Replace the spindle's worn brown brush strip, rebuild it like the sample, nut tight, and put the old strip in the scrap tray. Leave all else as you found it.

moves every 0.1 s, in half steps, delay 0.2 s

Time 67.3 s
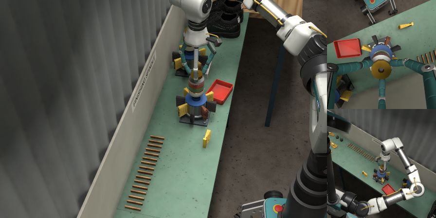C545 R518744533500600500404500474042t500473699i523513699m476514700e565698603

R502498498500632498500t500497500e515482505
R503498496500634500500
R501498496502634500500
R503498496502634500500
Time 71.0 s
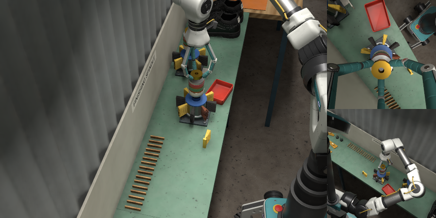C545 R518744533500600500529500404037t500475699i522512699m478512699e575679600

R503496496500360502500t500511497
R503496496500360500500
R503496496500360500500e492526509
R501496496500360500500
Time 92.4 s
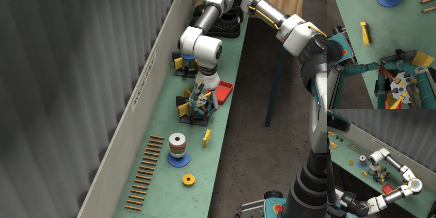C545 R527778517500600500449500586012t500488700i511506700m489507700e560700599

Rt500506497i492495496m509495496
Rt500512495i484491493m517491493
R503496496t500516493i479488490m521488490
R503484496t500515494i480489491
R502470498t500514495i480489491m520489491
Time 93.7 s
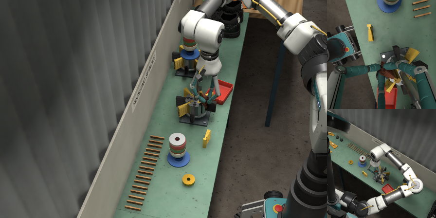C545 R528759519500600500445500584008t500491698i510505699m490505699e565692601

R578510584500472500500
R578524596500470498500
R567530608502470498500
R555532616502470498500
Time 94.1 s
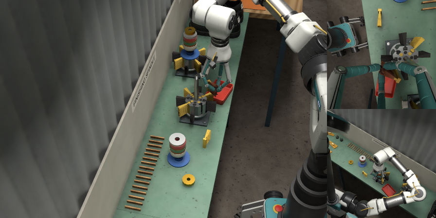C545 R540758531499600499434500575008t500491698i510506699m490506699e580698612

R540534619502470500500
R531538617500468500500
R520548600500472500500
R514554577502476498500
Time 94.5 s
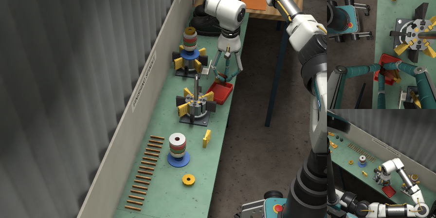C545 R548764551499600500421500562008t500491698i510506699m490506699e602710622

R509556545502482498500
R504550519i478490491m521491491
R503532505
hold
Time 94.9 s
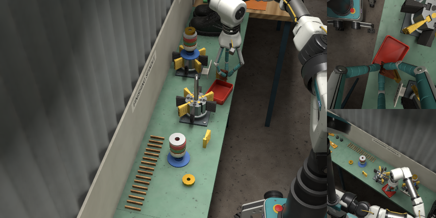C545 R550773564500600500414500550008t500491698i510506699m490506699e613717624

hold
hold
R502510492502502502500
R502522490
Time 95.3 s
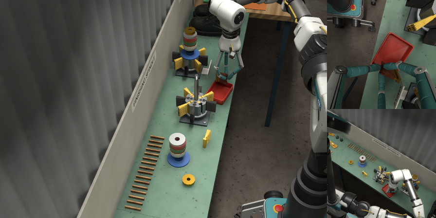C545 R551776565500600500413500550008t500491698i510506699m490506699e614718625

R504536491
R504540493500502500500
R503536496t500512495i478490490m522491490
R503528496
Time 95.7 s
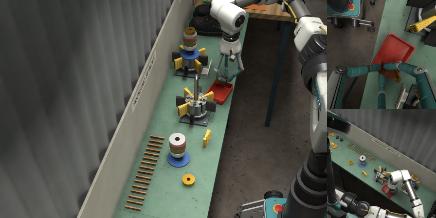C545 R551781564499600501414499550008t500491698i510506699m490506699e614719625

R500520498
R503514496
R500508498t500511496
hold
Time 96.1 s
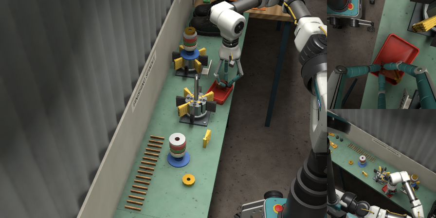C545 R551786564500600500414500551008t500492698i510506699m491506699e614719625

R500500498
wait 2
Rt500505498i489495496m511495496
Rt500499500i500500501m500500501
Ri501500500m499500500
Rt500499500i501501500m499501500
Rt500498500i501501499m499501499
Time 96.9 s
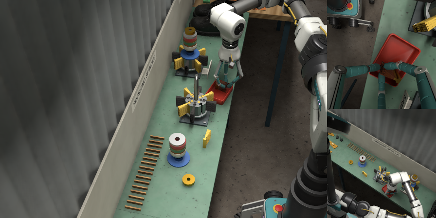C545 R551787564500600500414500551013t500489698i512507699m488507699e614720625

R503496496t500497500i502502500m498502500
R503484496t500491501i507504500m493504500
R503468496t500490501i507504500m493504500
R501448496i505503500m494503500
R498432491500498500500t500496500
R494426480500496498500
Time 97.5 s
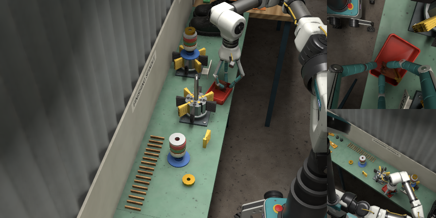C545 R551784563499600500414499551030t500479699i519511699m482511699e614719625

R487426463
R478438438501494496500
R468450418
R460468398503494496500
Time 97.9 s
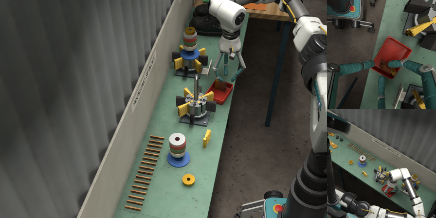C545 R549772560500600500413500550034t500477699i520512699m480512699e606715623

R456484387502494498500
R456498378500492498500
R454508378500492498500
R454514378501492496500
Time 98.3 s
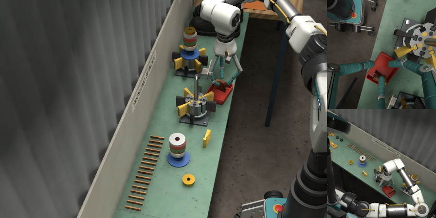C545 R543767543502600502411501546034t500477699i520512699m480512699e582708615

R454518380
R454518378500494498500
R456520380498494498500
R458520387498492498500e429436411
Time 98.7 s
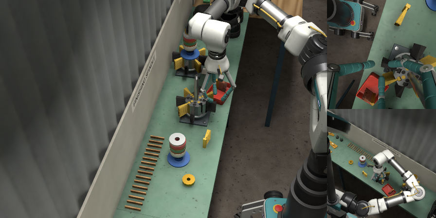C545 R535770523504600503410503543034t500477699i520512699m480512699e560706601

R464522398
R473520425500496500500
R484524448
R489520475
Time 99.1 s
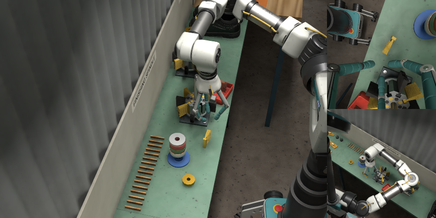C545 R528774504506600503408504539034t500477699i520512699m480512699e548697585

R496508489
hold
hold
R502498498500498500500
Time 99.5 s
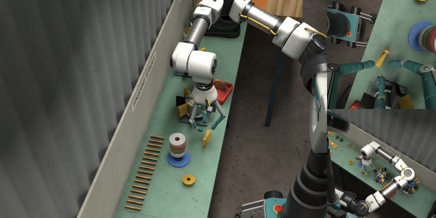C545 R526777499506600503408505538034t500477699i520512699m480512699e545699582

hold
hold
R503516496500502500500
R503534496500506500500
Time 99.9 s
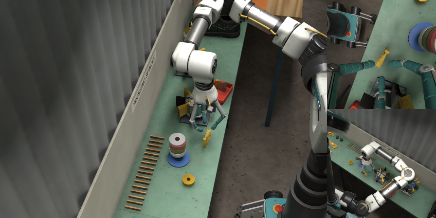C545 R526777500506600503408505538034t500477699i520512699m480512699e545699583

R503544496
R500540498
R502530498
R502524498
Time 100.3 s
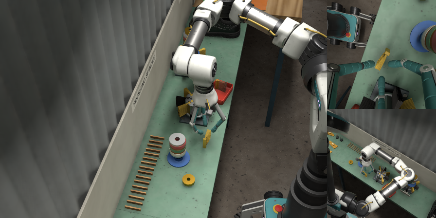C545 R526782499506600502408505540034t500477699i520512699m480512699e544702582

R502514498
hold
hold
hold
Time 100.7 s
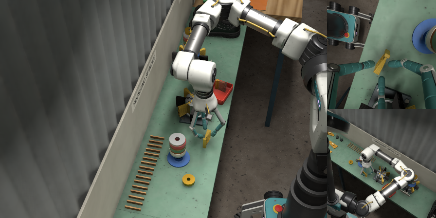C545 R526786499506600503408505540034t500477699i520512699m480512699e544704582

Rt500502500i499499500m502499500
Rt500504500i497498500m503498500
Rm503498500
Rt500504500i497498500m503498500
Rt500504500i497498500m503498500
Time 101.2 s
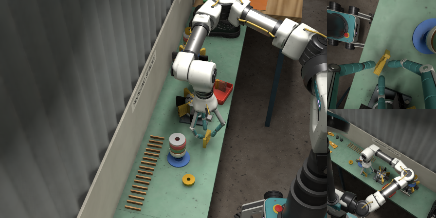C545 R526786499506600502408505540028t500480699i518510699m482511699e544704583

Rt500504500i497498500m503498500
Rt500504500i497498500m503498500
Rt500504500i497498500m503498500
Rt500499500i497498500m499500500
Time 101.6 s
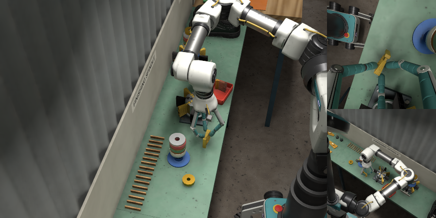C545 R526786499506600502408505540020t500484699i514508699m485509699e544704583

Ri496498500m499500500
Rt500507498i494496498m508495497
Rt500514496i486492494m517490494
R500496498t500519493i481488490m522487491
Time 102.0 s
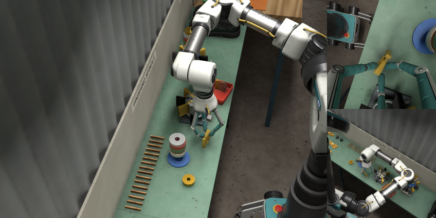C545 R526786499506600502408505540017t500484699i510506699m486508699e544704583

R500488498t500518493i484487491m514488493
R500478498t500520493i487486493m510488495
R503468496t500518494
R503464496i488485493m509487495e506482501
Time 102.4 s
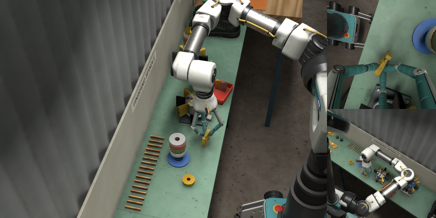C545 R526785499506600502408505540006t500487698i504506697m495506697e544703583

R502466498e506478499
R502472498e506484501
Ri489484493m509486494
hold
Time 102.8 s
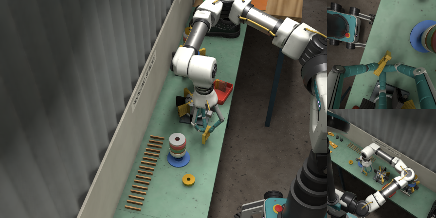C545 R526780499506600502409505540006t500487699i504506697m495506697e545700582

Rt500519493i490483493m508486495
R500498498
hold
R502496498500502500500i491483494m507487496
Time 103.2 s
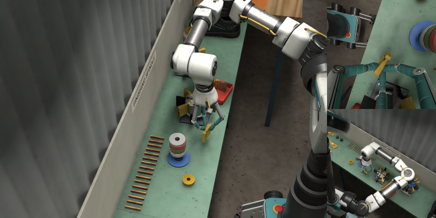C545 R526779499506600503409505540006t500486699i505505697m495505697e545699582

R502488498500516500500
R502476498502534502500m506486496
R504458499501558504500
R506446501501576504500t501520492i492483493m505487495
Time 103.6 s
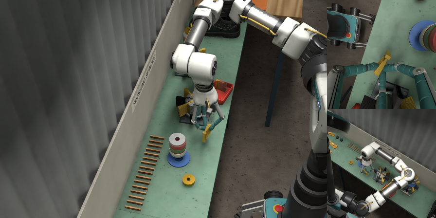C545 R526778500507600502410505544006t500486699i505505697m495505697e546699583

R507436504501592504500e530456521
R512434509499602504500m504487496e536456522
R519436516499606504500e545456530
R527444526498606502500e553464540
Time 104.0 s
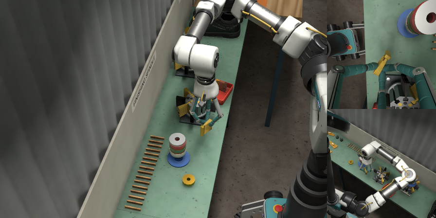C545 R526771500505600500433503574006t500486699i505504697m495505697e548694584

R533458538498604502500i493483494m503487497
R533470548498606500500
R523482556496606499500
R504486560496606497500e566500557
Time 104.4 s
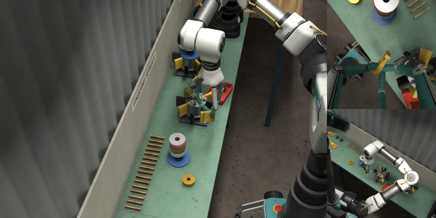C545 R530760505502600496496504600006t500486699i504504697m494505697e559686592

R484490558496604497500t501521492i493484494m502486496
R474494554496600497500
R475504540496588497500
R480516528496570497500
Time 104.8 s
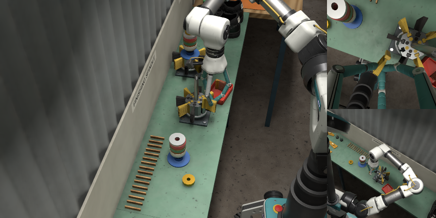C545 R530758515500600493555506583006t500486699i504504697m494504697e569686601

R489522514498544500500
R495522503500522500500
R500514498
R503506496
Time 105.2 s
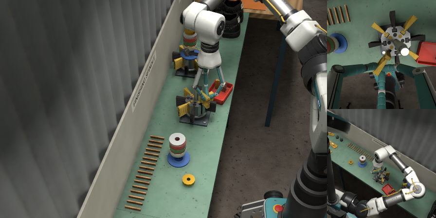C545 R527761520498600491583507556006t500486699i504504697m494504697e571688603

Rt501522492m502486497
hold
hold
R502504498500496500500t500520493i486490492m516490492e509502508
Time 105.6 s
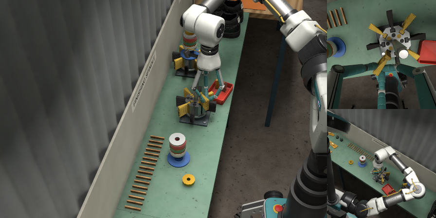C545 R527763520498600492584506554006t500486699i504504697m494504697e571689603

R504508501500492500500
R504510501
R504506499
R502506498t500518494i485487492m514487492
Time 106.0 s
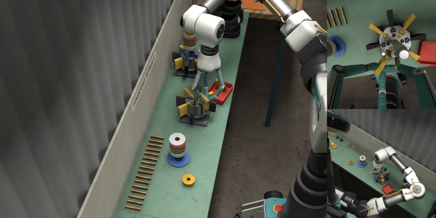C545 R527764520498600492582506557006t500487699i504506697m495506697e572689604

R502508498
R502510498
R502510498
hold
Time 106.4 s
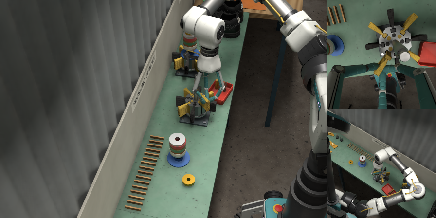C545 R527765520498600491582506557006t500487699i504506697m495506697e571689604

hold
hold
hold
R503498496
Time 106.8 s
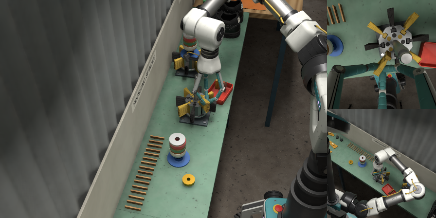C545 R527767521498600491582506557005t500487699i504506697m495506697e571690604

R503500496
R503510496502500500500
R503522496504500503500
R503532496507500504500
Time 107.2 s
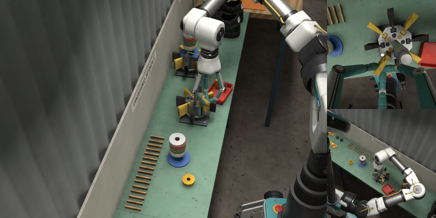C545 R527767520498600491582506557005t500487699i504505697m495506697e571690604

R503536496509500506500
R503534495511500506500
R503532495511500506500i486488492m513487493
R503526496509500504500
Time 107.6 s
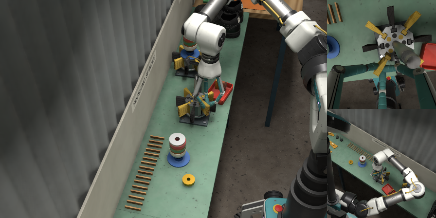C545 R527772520496600495581506558005t500487699i504505697m495506697e569690602

R503520496505500503500
R502512498
hold
hold
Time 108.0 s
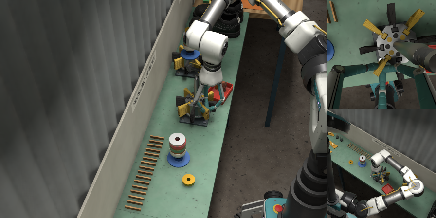C545 R527777520493600500581505558005t500487699i504505697m495506697e566690601

hold
Rt500514495i489491494m510490495
Rt500505499i496497499m503497499
R503498495t500499500i501500500m499500500
R504498491t500499500i501500500m499501500
R508500483t500499500i502501500m499501500e494492491
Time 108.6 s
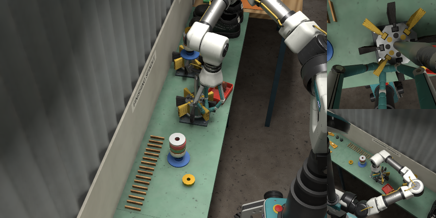C545 R527778520493600500581506558008t500485699i505506697m494506697e566690601

R511498476t500498500i502501500m498501500
R510496480t500495500i507503500m493503500
R507490487t500492500i512504501m489504501
R503476495t500495500m491503502
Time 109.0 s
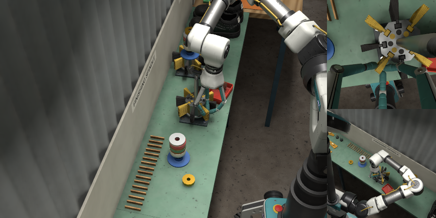C545 R529778517493600500581506558016t500482699i509508698m491508697e565689599

R501460496500498500500t500499500
R501448494500492500500i502500501m497500501
R499446487500484498500
R494448470503474496500
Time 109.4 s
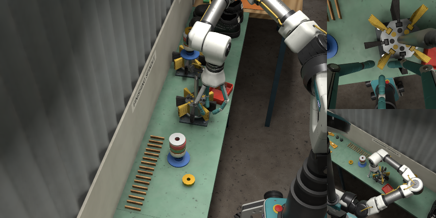C545 R529774517493600500581506559031t500477699i518511699m482511699e565687598

R488454450503464496500
R482464431503458496500e456478448
R476476419503456496500e446484437
R466484421501454496500e445490433
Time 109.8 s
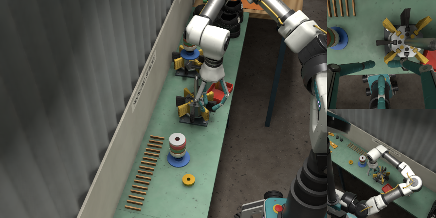C545 R527765510495600500568503573032t500477699i519511699m481511699e561683593

R455488425501454496500
R442488435501454496500
R434488443500454498500
R433490451498456498500
